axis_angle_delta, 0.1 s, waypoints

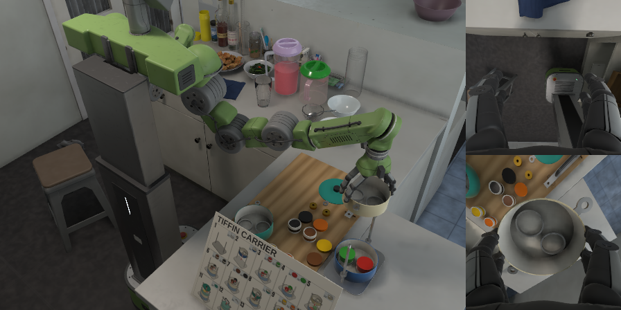R 205 -735 270, 0 1 -100, 76 -64 -1, 123, tips 19 -73 146, 18 67 147, -18 67 147, -18 -72 146. L 460 262 151, 0 0 -100, 0 -100 0, 126, tips 18 74 147, 18 -74 147, -18 -74 147, -18 74 147. Base. Camera -746 -1049 1253, 56 50 -66, 64 -77 -5

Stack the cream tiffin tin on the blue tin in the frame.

right position: -5.3 -2.0 -0.2; rotation: -0.51 0.01 0.86 1.0; gripper: 10.9; thumb: 0.0 1.9 0.4; index: 0.0 -4.0 0.3; middle: 0.0 -3.9 0.3; ring: 0.0 4.3 0.6
left position: 0.0 0.1 0.0; rotation: -0.29 -0.96 -0.04 0.1
base: 0.0 0.0 0.0
